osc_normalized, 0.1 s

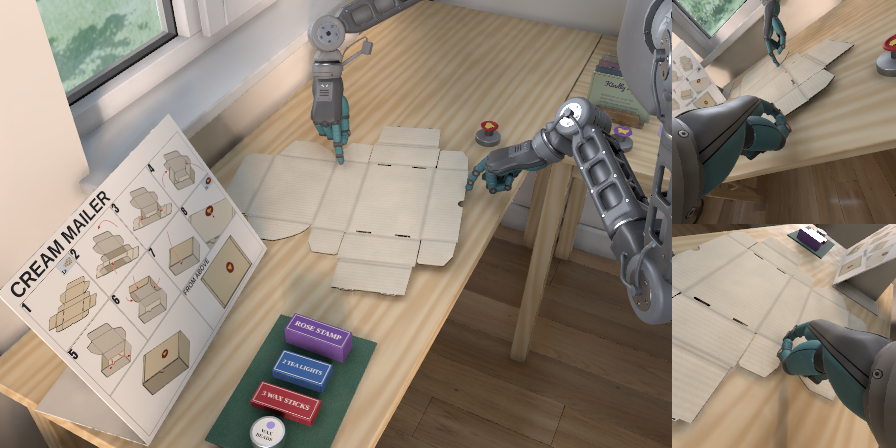R 564 -180 23, -16 -20 -97, 5 98 -21, 0, tips 32 78 95, 28 111 121, 5 40 64, -10 37 59. L 229 -46 17, 7 0 -100, -100 3 -7, 0, tips 33 -78 94, 27 -105 123, 6 -40 64, -10 -38 59. Base. Camera 320 1049 873, 16 -74 -66, -98 -19 -2

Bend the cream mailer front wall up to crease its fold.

[0.000, 0.000, 0.000, 0.000, 0.000, 0.000, 1.00, 0.000, 0.000, 0.000, 0.000, 0.000, 0.000, 0.000, 0.000, 0.000, 0.000, 0.000, 0.000, 0.019, -0.004, 0.056, -0.009, -0.078, -0.002, 1.00, 0.000, 0.000, 0.000, 0.000, 0.000, 0.000, 0.000, 0.000, 0.000, 0.000, 0.000, 0.000, 0.000, 0.000, 0.000]
